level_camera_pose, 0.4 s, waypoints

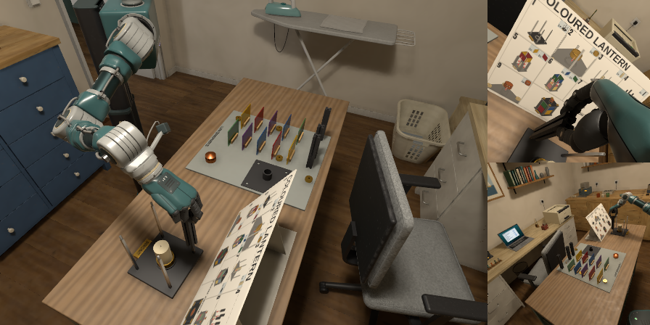R -127 567 401, 2 100 1, 91 -2 -42, 16, tips 16 31 124, 23 62 125, 7 62 125, -10 35 64, -21 39 54. Base. Camera 769, 1 70 71, 100 -2 0
R468642350502600501591498458016t500500500i500500500m500500500r500500500l500500500 B500500500

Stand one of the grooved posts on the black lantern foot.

R468653350503600501591498458001t502525490i498487495m499487494
